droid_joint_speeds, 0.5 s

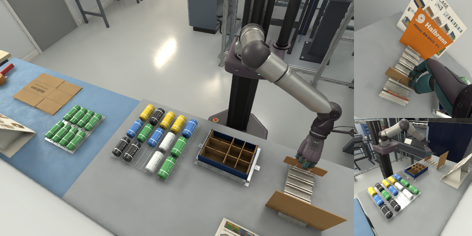R joints -9 69 56 89 75 -68 -67, 526 349 83, 0 0 -100, 99 -16 0, 0, tips 15 40 124, 24 52 125, 7 53 125, -10 40 61, -21 38 55. Torso joints 756. Base. Camera 1073 85 955, -55 -31 -78, -37 92 -11

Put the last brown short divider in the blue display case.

[0.39, -0.26, 0.08, 0.23, 0.40, -0.39, 0.59, 1.00, 0.000, 0.000, 0.000, 0.000, 0.000, 0.000, 0.000, 0.000, 0.000, 0.000, 0.000, 0.000, 0.000, 0.000, 0.000, 0.001, 0.000, 0.000, 0.000]
